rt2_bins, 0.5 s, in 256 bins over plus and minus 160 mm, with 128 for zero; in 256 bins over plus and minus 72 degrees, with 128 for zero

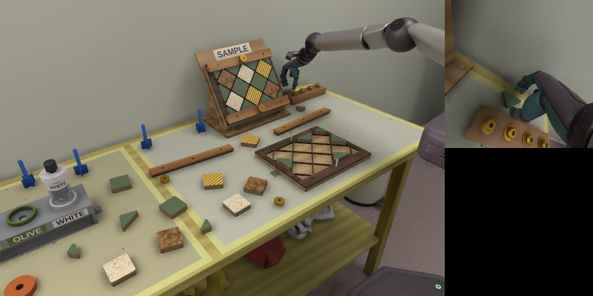R 853 -69 45, 0 0 -100, 100 -1 0, 40, tips 15 20 124, 24 74 126, 7 74 125, -10 41 66, -21 39 60. Base. Camera -203 880 610, 74 -41 -53, -51 -86 -4

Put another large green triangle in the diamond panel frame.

0 127 128 128 128 128 128 151 128 128 128 128 128 128 128 128 128 128 128 128 128 128 128 128 128 128
